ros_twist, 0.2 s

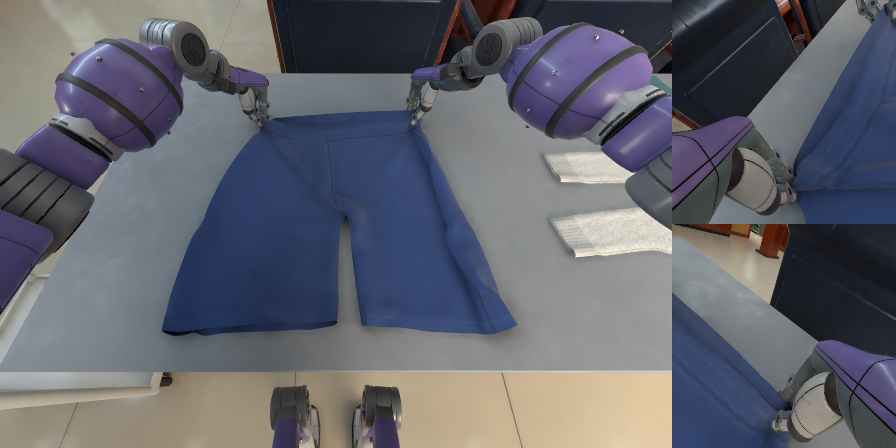R 687 -170 789, -6 17 -98, 94 34 0, 0, tips 14 38 124, 22 49 125, 3 48 126, -12 47 122. L 686 169 782, -1 -1 -100, -86 51 0, 0, tips 15 -41 124, 22 -51 126, 4 -49 126, -12 -47 122. Base. Head 0 60. Camera 180 0 1190, 50 0 -87, 0 -100 0

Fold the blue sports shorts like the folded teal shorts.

right_twist: {linear: {x: 0.000, y: 0.000, z: 0.000}, angular: {x: 0.00, y: 0.00, z: 0.00}}
right_gripper: {position: 0.000}
right_thumb: {thumb_x: 0.000, thumb_y: 0.000, thumb_z: 0.000}
right_index: {index_x: 0.000, index_y: 0.000, index_z: 0.000}
right_middle: {middle_x: 0.000, middle_y: 0.000, middle_z: 0.000}
right_ring: {ring_x: 0.000, ring_y: 0.000, ring_z: 0.000}
left_twist: {linear: {x: -0.001, y: 0.001, z: -0.003}, angular: {x: -0.01, y: 0.00, z: 0.01}}
left_gripper: {position: 0.000}
left_thumb: {thumb_x: -0.021, thumb_y: 0.147, thumb_z: 0.090}
left_index: {index_x: 0.013, index_y: -0.127, index_z: 0.061}
left_middle: {middle_x: -0.004, middle_y: -0.100, middle_z: 0.032}
left_ring: {ring_x: -0.003, ring_y: -0.053, ring_z: 0.005}
cmd_vel: {linear: {x: 0.000, y: 0.000}, angular: {z: 0.00}}
head: {pan: 0.00, tilt: 0.00}
